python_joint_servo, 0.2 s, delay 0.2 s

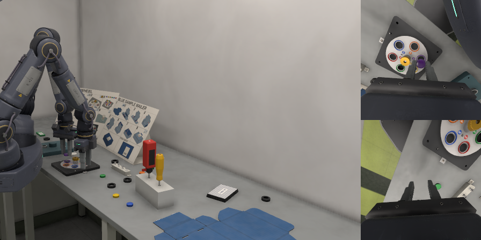R joints -41 45 -19 116 -9 31 61, 370 -48 76, -1 0 -100, 44 90 -1, 36. L joints -40 34 -29 141 -16 15 90, 274 144 69, 0 0 -100, -86 51 0, 24. Torso joints 588. Base. Camera 443 -1583 651, 21 95 -24, 98 -21 4
right.servo_j([-0.715, 0.777, -0.330, 2.020, -0.159, 0.544, 1.061])
right.gripper.move(0.036)
left.servo_j([-0.704, 0.586, -0.501, 2.456, -0.276, 0.259, 1.574])
left.gripper.move(0.024)
torso.move(0.588)
base.move(0.000, 0.000, 0.000)

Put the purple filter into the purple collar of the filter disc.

left.servo_j([-0.697, 0.586, -0.504, 2.456, -0.276, 0.255, 1.569])
left.gripper.move(0.018)
base.move(0.000, 0.000, -0.001)
